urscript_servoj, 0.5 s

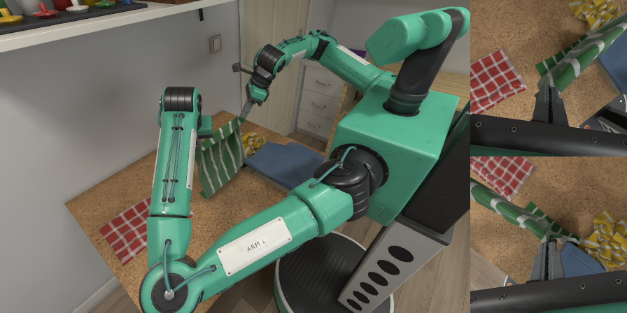R joints 106 14 -81 109 89 -81 52, 490 100 1118, 30 30 -91, 70 -71 0, 2. L joints 71 70 -39 122 100 -96 7, 488 327 1120, 30 -30 -91, -70 -71 1, 3. Torso joints 587. Base. Camera 14 655 1555, 52 -54 -66, -75 -66 -4
servoj([1.8491, 0.2521, -1.4171, 1.8995, 1.5506, -1.4169, 0.9142]) # right
rq_move(250) # right
servoj([1.2453, 1.2304, -0.6863, 2.1228, 1.7455, -1.6803, 0.1136]) # left
rq_move(249) # left
set_torso([0.587])
set_base([0.000, 0.000, 0.0000])

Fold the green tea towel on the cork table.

servoj([1.8492, 0.2520, -1.4135, 1.8980, 1.5525, -1.4221, 0.9121]) # right
rq_move(255) # right
servoj([1.2486, 1.2274, -0.6843, 2.1207, 1.7462, -1.6862, 0.1147]) # left
rq_move(242) # left
set_torso([0.636])
set_base([0.000, 0.000, -0.0004])
